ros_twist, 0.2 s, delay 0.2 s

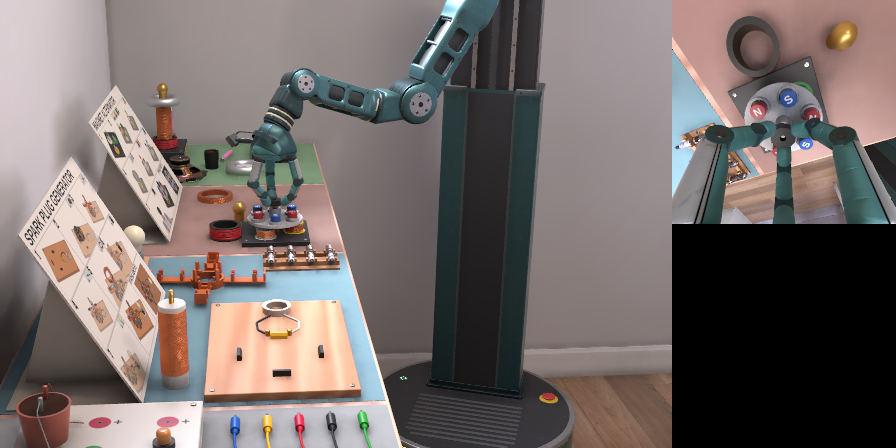R 411 -381 881, 0 0 -100, -86 51 0, 22, tips 0 -20 150, 16 9 150, -18 10 150. Base. Camera 2236 277 1470, -91 -26 -31, -28 96 1

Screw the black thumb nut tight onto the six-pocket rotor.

twist: {linear: {x: 0.000, y: 0.000, z: 0.000}, angular: {x: 0.00, y: 0.00, z: 0.00}}
gripper: {position: 0.007}
thumb: {thumb_x: 0.000, thumb_y: 0.000, thumb_z: 0.000}
index: {index_x: 0.000, index_y: 0.000, index_z: 0.000}
middle: {middle_x: 0.000, middle_y: 0.000, middle_z: 0.000}
cmd_vel: {linear: {x: 0.000, y: 0.000}, angular: {z: 0.00}}
